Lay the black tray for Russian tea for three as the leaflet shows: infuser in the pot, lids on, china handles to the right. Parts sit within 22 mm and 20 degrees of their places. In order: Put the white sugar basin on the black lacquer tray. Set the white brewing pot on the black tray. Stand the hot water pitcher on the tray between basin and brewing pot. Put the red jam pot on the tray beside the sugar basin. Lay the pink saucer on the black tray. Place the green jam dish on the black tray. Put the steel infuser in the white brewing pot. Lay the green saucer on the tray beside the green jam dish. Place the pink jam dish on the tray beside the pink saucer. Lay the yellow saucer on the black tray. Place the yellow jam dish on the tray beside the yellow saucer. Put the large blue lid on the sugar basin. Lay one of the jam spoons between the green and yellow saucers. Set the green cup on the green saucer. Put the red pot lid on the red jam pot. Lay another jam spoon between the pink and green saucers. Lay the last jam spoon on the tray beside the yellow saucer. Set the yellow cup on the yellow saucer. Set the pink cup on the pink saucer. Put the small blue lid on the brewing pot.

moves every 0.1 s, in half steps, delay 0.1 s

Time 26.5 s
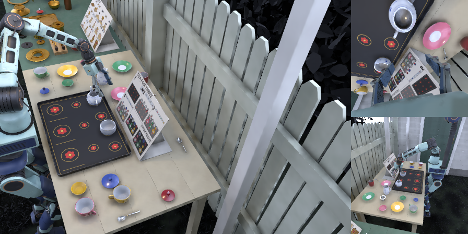C545 R423822622539591486534500594102e327716599

B500529500
B500531500
B500533500
B500536500
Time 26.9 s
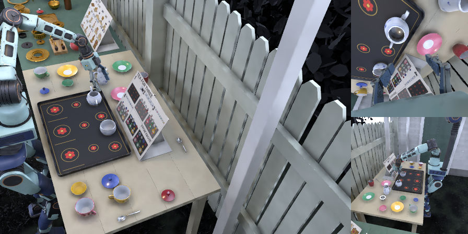C545 R417822635539591486534500594102e319716614

B500537500
B500538500
B500538500
B500539500
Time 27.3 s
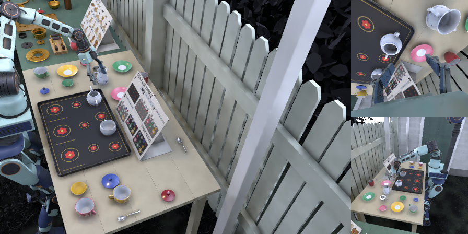C545 R411822647539591486534500594102e314716625

B500539500
B500539500
B500539500
B500538500
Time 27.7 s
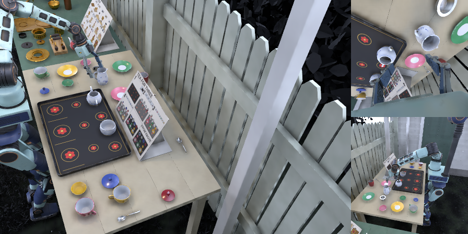C545 R402822665539591486534500594102e305716644

B501537500
B501536500
B500535500
B500533500
